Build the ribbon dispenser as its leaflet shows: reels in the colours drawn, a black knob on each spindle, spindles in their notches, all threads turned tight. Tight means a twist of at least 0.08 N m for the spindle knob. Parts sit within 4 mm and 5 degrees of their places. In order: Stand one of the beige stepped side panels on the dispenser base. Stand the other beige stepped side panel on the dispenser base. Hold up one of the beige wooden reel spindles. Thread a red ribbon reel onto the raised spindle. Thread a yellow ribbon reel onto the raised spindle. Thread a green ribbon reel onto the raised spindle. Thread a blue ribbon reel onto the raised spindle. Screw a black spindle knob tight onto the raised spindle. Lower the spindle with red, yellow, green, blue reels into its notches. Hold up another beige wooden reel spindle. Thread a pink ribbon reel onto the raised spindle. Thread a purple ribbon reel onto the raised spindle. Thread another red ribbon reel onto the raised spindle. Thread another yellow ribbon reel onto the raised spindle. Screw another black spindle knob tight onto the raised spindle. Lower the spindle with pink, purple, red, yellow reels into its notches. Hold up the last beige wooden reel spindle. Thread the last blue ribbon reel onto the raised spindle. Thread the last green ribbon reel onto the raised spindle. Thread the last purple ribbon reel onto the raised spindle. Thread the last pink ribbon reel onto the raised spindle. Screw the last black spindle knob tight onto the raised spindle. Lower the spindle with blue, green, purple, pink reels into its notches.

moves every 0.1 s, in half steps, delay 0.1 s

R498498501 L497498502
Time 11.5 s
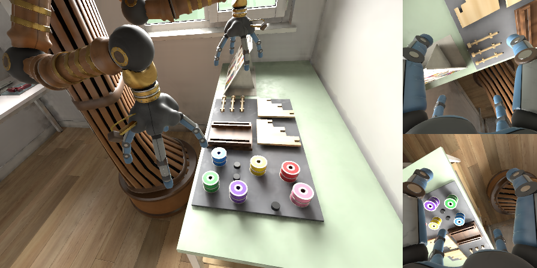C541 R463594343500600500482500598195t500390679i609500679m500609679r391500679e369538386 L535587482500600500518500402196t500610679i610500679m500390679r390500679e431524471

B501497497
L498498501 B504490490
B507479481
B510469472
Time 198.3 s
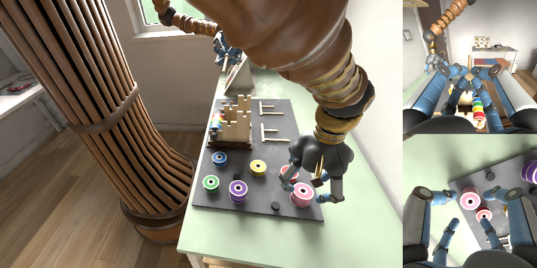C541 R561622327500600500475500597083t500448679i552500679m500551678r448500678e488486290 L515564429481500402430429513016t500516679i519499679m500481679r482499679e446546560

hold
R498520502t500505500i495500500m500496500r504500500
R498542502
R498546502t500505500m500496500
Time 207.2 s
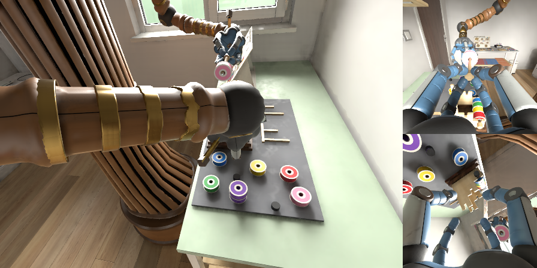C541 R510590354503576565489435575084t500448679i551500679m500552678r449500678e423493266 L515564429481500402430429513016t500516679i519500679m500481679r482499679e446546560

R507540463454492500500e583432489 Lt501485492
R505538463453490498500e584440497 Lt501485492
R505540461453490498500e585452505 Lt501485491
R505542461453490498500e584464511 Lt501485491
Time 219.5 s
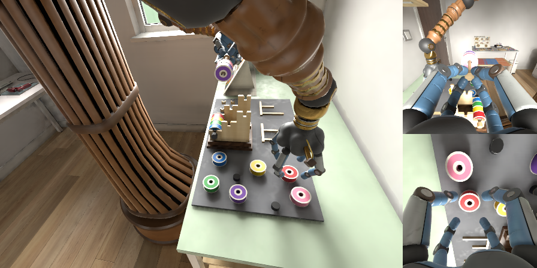C541 R560634350499600500443500582076t500453679i547500679m500548678r452500678e495498302 L515564429481500402430429513016t500517679i519500679m500482679r482500679e446546560

R496530499500500498500t500504500i495500500m500496500r504500500 Lt502485491
R498522500t500504500i495500500m500496500r504500500e504514514 Lt502485491
Rt500504500i495500500m500496500r504500500 Lt502485491
R498500500t500504500i495500500m500496500r504500500 Lt502485492
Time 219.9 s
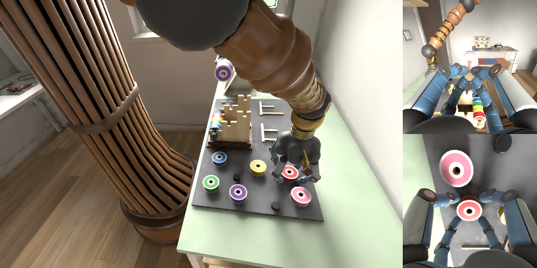C541 R560640350500600500443500582066t500458678i542500679m500543678r457500678e496501304 L515564429481500402430429513016t500517679i519500679m500482679r482500679e446546560

Rt500504500i495500500m500496500r504500500 Lt502485492
Rt500504500i495500500m500496500r504500500 Lt502485491
Rt500504500i495500500m500496500r504500500 Lt502485491
Rt500504500i495500500m500496500r504500500 Lt502485491
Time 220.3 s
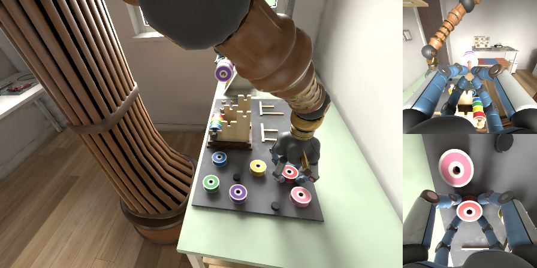C541 R560640350500600500443500582057t500462679i536500679m500539678r461500678e496501304 L515564429481500402430429513016t500517679i519500679m500482679r482500679e446546560

Rt500499500i500500499m500496500r499500500 Lt502485491
R498496500t500502499i495500498m500497499r504500499 Lt502485491
R498474500t500507497i488500495m500490496r511500496 Lt502485491
R498448500t500512495i482500493m501485493r517500493 Lt502485492
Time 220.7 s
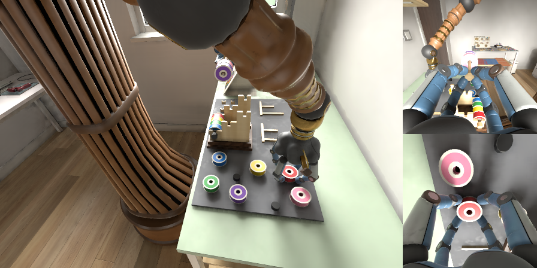C541 R560639350500600500443500582054t500463679i535500679m499537679r462500679e495499303 L515564429481500402430429513016t500517679i519500679m500482679r482500679e446546560

R494426503504502501500t500512495i482500492m501484493r518500493 Lt502485492m499523486
R485416506512504502500r517500493e485450460 Lt502485492
R471414510525508505500e461462445 Lt502485491
R455422514536514509500e433488434 Lt502485491
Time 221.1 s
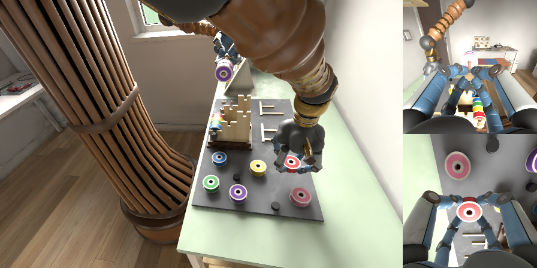C541 R558623351500600506445495584052t500465678i534500678m499536678r463500678e490489293 L516564429481500402430429513016t500517679i519500679m500482679r482500679e446546560

R449434515542516511500e419510436 Lt502485491
R448442517546516510500e414524445 Lt502485491
R448446519546516510500 Lt502485491
R448446519546516510500 Lt502485491
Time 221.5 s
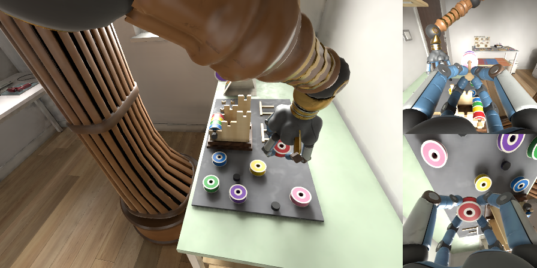C541 R547609356496593536457466583052t500465678i534500678m499536678r463500678e471491280 L515564429481500402430429513016t500517679i519500679m500482679r482500679e446546560

R448446521546516512500 Lt502485491
R448446521546518512500 Lt502485492
R446448521546518510500e403554486 Lt502485492
R446448521546516510500e406556494 Lt502485492
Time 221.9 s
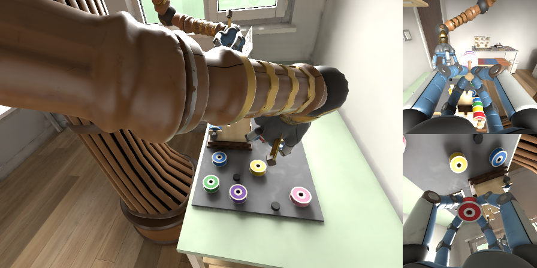C541 R536596361496576564471437572052t500465678i534500678m499536678r463500678e449501274 L515564429481500402430429513016t500517679i519500679m500482679r482500679e446546560

R446448521546516510500e408560504 Lt502485491
R446448521546516510500e407562510 Lt502485491
R447448523545516508500e408562518 Lt502485491
R447448525545516508500e409562526 Lt502485491
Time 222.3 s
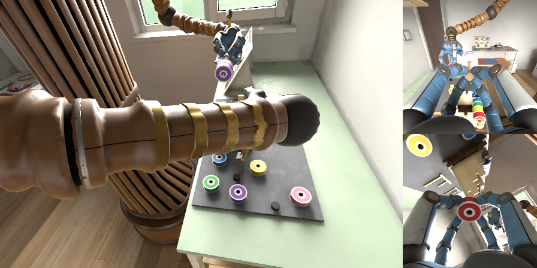C541 R524584366501551586484415551052t500465678i534500678m499536678r463500678e428513275 L515564429481500402430429513016t500517679i519500679m500482679r482500679e446546560

R447448523548516510500e409560532 Lt502485491
R447450523548516510500e412558538 Lt502485491
R447450527546516510500 Lt502485492
R450450533543514508500 Lt502485492
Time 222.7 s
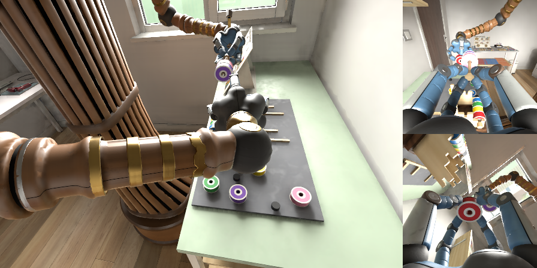C541 R513572371510521597495402521051t500465678i534500678m499536678r463500678e407525283 L515564429481500402430429513016t500517679i519500679m500482679r482500679e446546560

R465460543533510506500 Lt502485491i488500494
R482474551523506503500e472532534 Lt502485491
R494488549512504502500e497520521 Lt501485491
R501496540 Lt501485491
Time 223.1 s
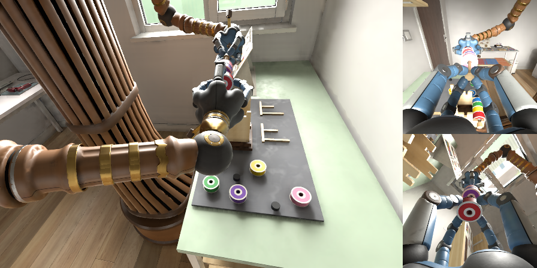C541 R507564381517500598500400500051t500465678i534500678m499536678r463500678e398532290 L515564429481500402430429513016t500517679i519500679m500482679r482500679e446546560

R501500522 Lt501485491
Lt501485491i488499494
Ri483499493r517499493 Lt501485491
R498498500 Lt501485491
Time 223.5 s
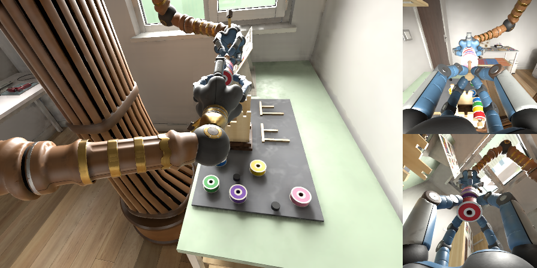C541 R508564384518499598500400499051t500465678i534500678m499536678r463500678e399533291 L516564429481500402430429513016t500517679i519500679m500482679r482500679e446546560

Lt501485491
R494502503502502500500 Lt501485491
R492506503504504499500 Lt501485492r512499494
R495504505 Lt501485492
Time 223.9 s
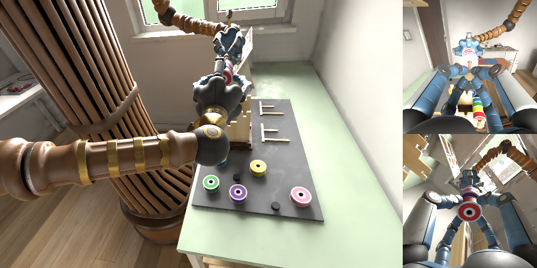C541 R507564385519498598500400498051t500464678i534500678m499536678r463500678e397534292 L516564429481500402430429513016t500517679i519500679m500482679r482500679e446546560

R497500508 Lt501485491
R500500512 Lt501485491
R502498516 Lt501485491
R500498518 Lt501485492
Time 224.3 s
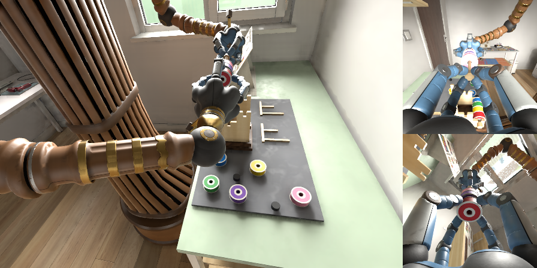C541 R507565386519497598500400497051t500464678i534500678m499536678r463500678e398535293 L515564429481500402430429513016t500517679i519500679m500482679r482500679e446546560

R500498518 Lt501485492
R501498520 Lt501485491
R501498524 Lt501485491
R502498528e512506502 Lt501485491
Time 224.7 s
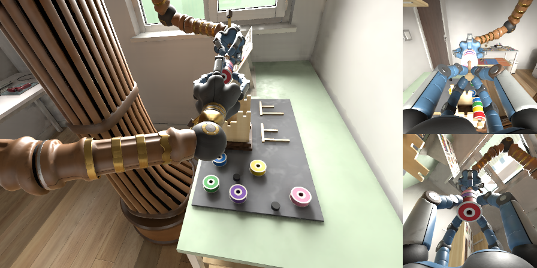C541 R508565391519497598500400498051t500464678i534500678m499536678r463500678e399536294 L515564429481500402430429513016t500517679i519500679m500482679r482500679e446546560

R504498528e514506500 Lt501485491
R502498518 Lt501485491
Lt501485491
Lt501485491
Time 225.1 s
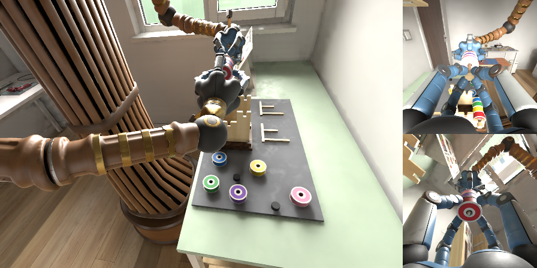C541 R509565395519497598500400497051t500464678i534500678m499536678r463500678e400537294 L516564429481500402430429513016t500517679i519500679m500482679r482500679e446546560

Lt501485491
Lt501485492
Lt501485492
Rt500506498i492499497m501492497r509499497 Lt501485492r513500494
